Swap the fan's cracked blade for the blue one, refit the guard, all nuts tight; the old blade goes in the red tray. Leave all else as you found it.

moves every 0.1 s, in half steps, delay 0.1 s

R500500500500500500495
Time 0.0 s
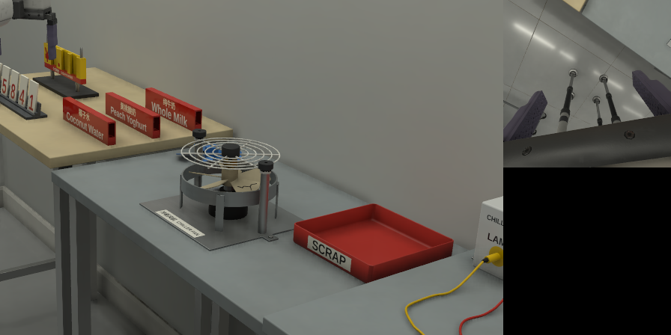C519 R382596682502600502599498486110e305578656

R516504498501504498500
R541510497503510495488
R567516496505518495500
R585520493509522494492
R597522492510524491500
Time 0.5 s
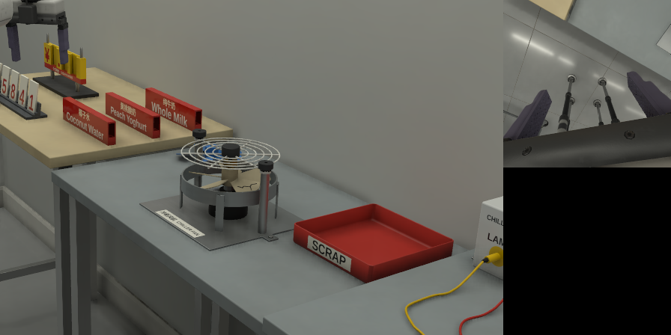C519 R398600681507600506596495472090e311577662

R602522493509526489492
R602522493509528489500
R601524491510526491492
R603524491512526491500
R604522493512526491492e578520551
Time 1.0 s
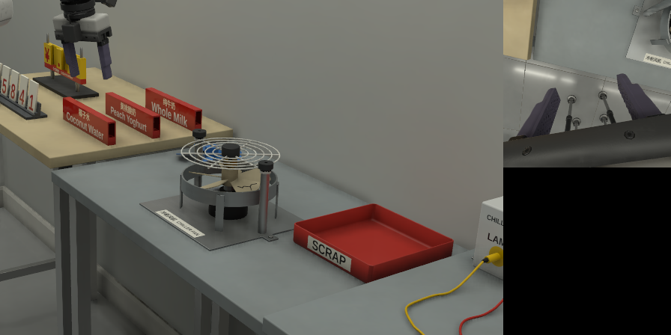C519 R423606680516598512586492450074e328576674

R602522493512526492500e586532555
R602524493514526492492e584522541
R602522493514526492500
R602522493514526492492e585524531
R602522493515524494500e589532530
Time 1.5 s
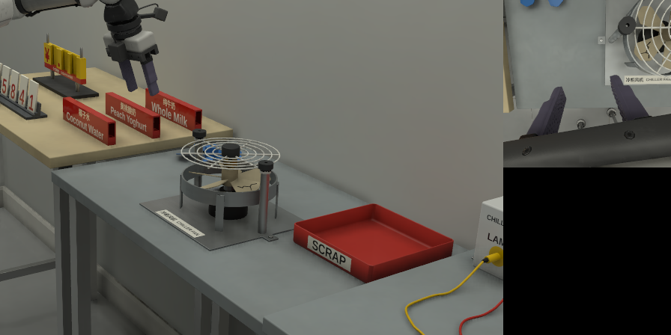C519 R451612678526595519571494430050e352582685

R600524494515524494496e584522519
R586518495515520494500e567510509
R567514496511516495500e551504503
R541510499507510496500
R516502500
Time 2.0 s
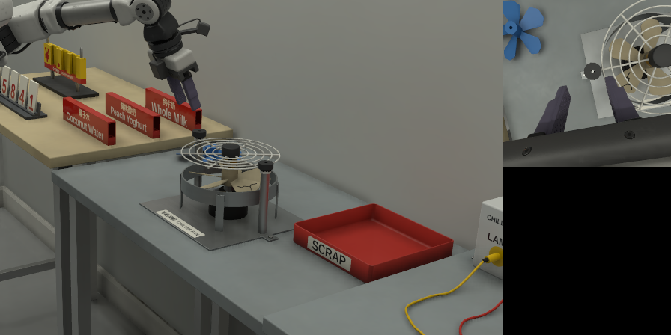C519 R471617677534591524558500419046e369585688

R502498501
R500498500500500500500
hold
R501504502501508504500
R502508501503522512500
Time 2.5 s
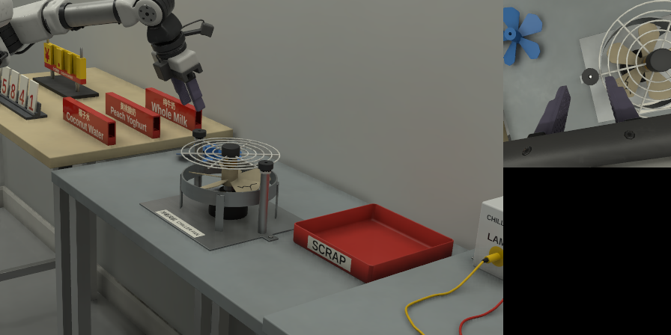C519 R472617677534591523556501417046e369585688

R504510501504530515500
R504510501504532515500
R505510503504532515500
R503510503502532516500
R504510501502532516500
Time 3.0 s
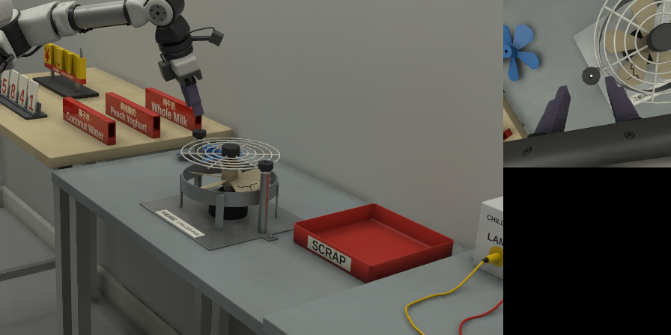C519 R473620678525595517525510404046e374586688

R504510501502532516500
R504510501502532514500
R502510501499532513497
R502510501499532513500
R504510501499532513500
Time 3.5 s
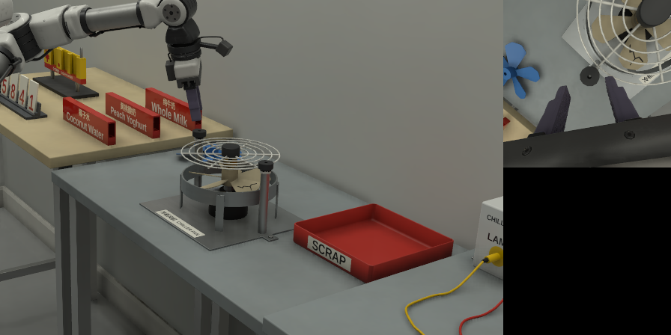C519 R474622678517598511497512401043e379588688

R504510501499532513500
R502510501499534513500
R502510501497534513500
R502510501497534511500
R502512501497534511500
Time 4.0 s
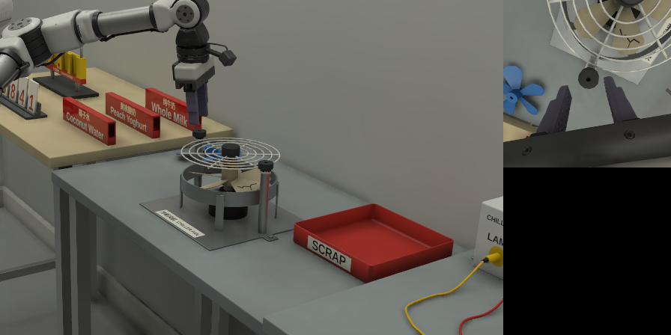C519 R475625678508599505464508407043e385590688

R502512501497532511500
R502510499496532509500
R501510498494534510500e511492495
R498516501496524507500e503486495
R498526501499510502500
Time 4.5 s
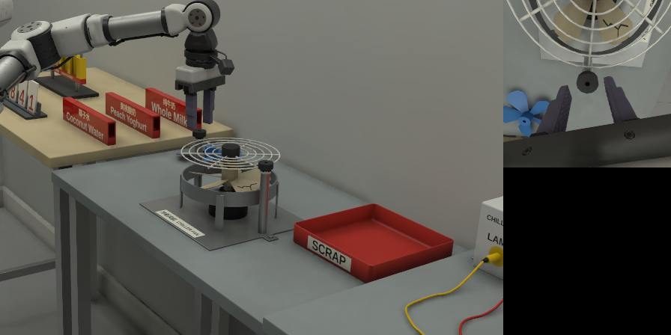C519 R475628678500600500439500421043e389590687

R500528500
R500524500500500500500
R500512500
R500504500
hold
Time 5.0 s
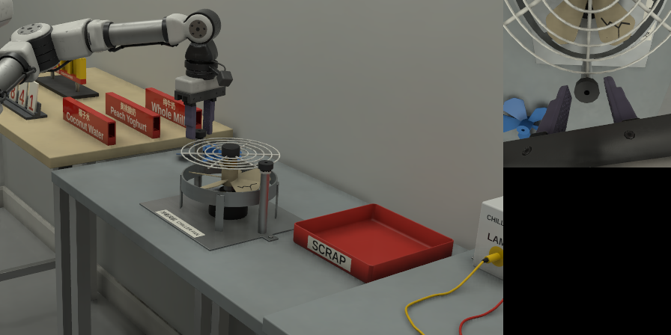C519 R475633678500600500438500422043e388592688

hold
R500500500500500500475
hold
hold
hold
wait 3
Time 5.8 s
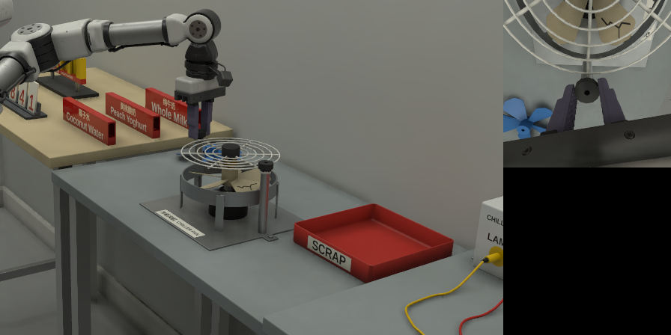C519 R475633678500600500438500422028e388592688

R500500500500474500500
R500500500500434500500
R500500500500408500500
R501500502500400500500
R501500502500400500500
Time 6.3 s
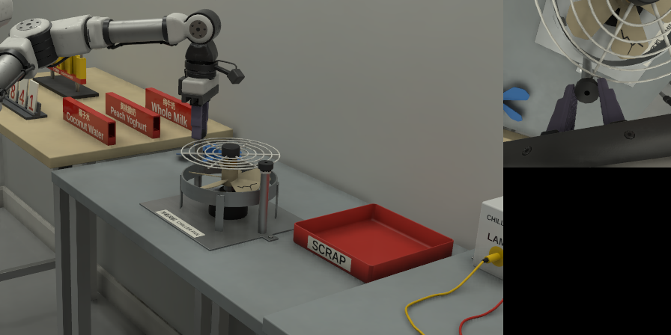C519 R475633678500600500493500400027e387588687

R501500502500400500500
R501500502500400500500
R501498502500398500500
R501498502500398500500e497492497
R501500502500400500500e501506502
